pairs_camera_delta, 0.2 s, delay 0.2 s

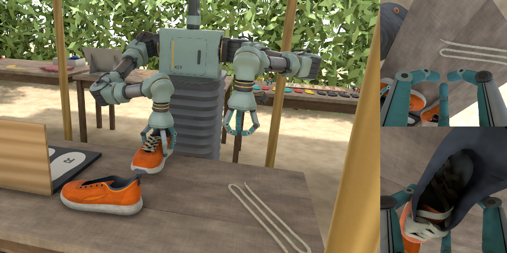R -112 83 1167, -4 95 32, 96 12 -25, 92, tips 0 -63 146, 40 27 147, -38 32 146. L 161 26 1024, -5 95 32, 84 22 -50, 16, tips 0 16 133, 14 -8 133, -15 -8 133. Base. Camera 535, 5 -95 -32

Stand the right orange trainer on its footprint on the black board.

R: position x=-27 y=-13 z=+11 rotation rx=-1.3 ry=+31.2 rz=+10.5 grip=-15 thumb thumb_x=+0 thumb_y=+23 thumb_z=-1 index index_x=-9 index_y=-9 index_z=-2 middle middle_x=+18 middle_y=-21 middle_z=-5 | L: position x=+0 y=+0 z=+0 thumb thumb_x=+0 thumb_y=+0 thumb_z=+0 index index_x=+0 index_y=+0 index_z=-1 middle middle_x=+0 middle_y=+0 middle_z=+0 | base forward=+0 left=+0 turn_left=+0.0
